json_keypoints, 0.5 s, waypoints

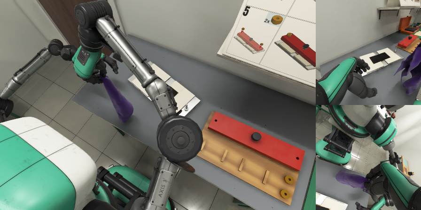R 426 132 309, 28 13 -95, -92 33 -23, 0, tips 16 43 123, 21 55 125, 4 52 125, -12 48 122, -28 51 109. L 506 244 139, -20 -52 -83, -93 37 -1, 60, tips 15 -9 125, 21 -84 126, 4 -85 125, -13 -85 121, -27 -87 109. Base. Camera 250 -245 783, 33 31 -89, 52 -85 -10
{"right": {"points": [391.9, 116.9, 423.0, 434.9, 129.0, 311.1, 416.5, 135.5, 306.6], "thumb": [15.6, 43.0, 122.8], "index": [21.1, 55.2, 125.3], "middle": [4.0, 52.2, 124.5], "ring": [-12.2, 48.5, 121.9], "little": [-27.6, 50.6, 109.5]}, "left": {"points": [530.8, 306.7, 238.7, 469.0, 259.3, 139.0, 543.5, 229.2, 139.5], "thumb": [15.2, -9.2, 124.8], "index": [21.1, -84.4, 125.7], "middle": [4.2, -84.7, 125.1], "ring": [-12.8, -84.7, 121.2], "little": [-27.3, -86.9, 109.2]}, "base": [0.0, 0.0, 0.000]}

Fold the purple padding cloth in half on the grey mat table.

{"right": {"points": [392.2, 116.9, 423.4, 434.8, 129.1, 311.4, 416.4, 135.6, 306.9], "thumb": [17.0, 56.2, 117.6], "index": [20.2, 44.7, 121.2], "middle": [4.3, 48.3, 122.6], "ring": [-12.2, 49.3, 121.9], "little": [-27.4, 51.3, 109.5]}, "left": {"points": [530.8, 306.8, 238.7, 468.9, 259.6, 138.9, 543.6, 229.3, 139.4], "thumb": [15.4, -8.8, 124.8], "index": [21.1, -84.2, 125.7], "middle": [4.2, -84.0, 125.3], "ring": [-12.8, -84.5, 121.2]}}
